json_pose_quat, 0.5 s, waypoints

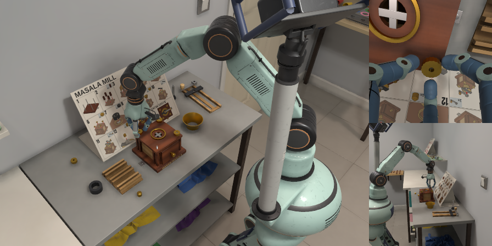R 475 268 124, 1 0 -100, 33 95 0, 32, tips 0 -24 147, 21 12 147, -21 12 147. Base. Camera -310 814 1049, 51 -52 -68, -70 -71 2
{"arm": {"position": [0.475, 0.268, 0.124], "rotation": [0.003, 0.166, 0.986, 0.000], "gripper": 0.032, "thumb": [0.000, -0.024, 0.147], "index": [0.021, 0.012, 0.147], "middle": [-0.021, 0.012, 0.147]}, "base": [0.000, 0.000, 0.000]}

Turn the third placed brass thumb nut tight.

{"arm": {"position": [0.474, 0.270, 0.123], "rotation": [0.000, -0.402, 0.916, -0.001], "middle": [-0.021, 0.011, 0.147]}}
